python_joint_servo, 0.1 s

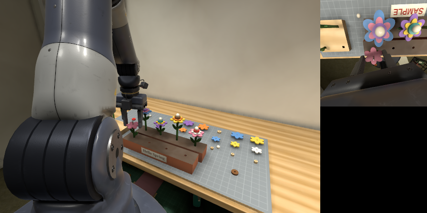R joints -29 31 105 0 44 14, 386 181 116, -1 0 -100, 26 -97 0, 52. Torso joints 542. Base. Camera -31 -192 421, 79 47 -39, 50 -86 -1
arm.servo_j([-0.503, 0.547, 1.837, 0.005, 0.763, 0.241])
arm.gripper.move(0.052)
torso.move(0.542)
base.move(0.000, 0.000, 0.000)

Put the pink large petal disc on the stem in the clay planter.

arm.servo_j([-0.502, 0.546, 1.840, 0.008, 0.757, 0.242])
arm.gripper.move(0.046)
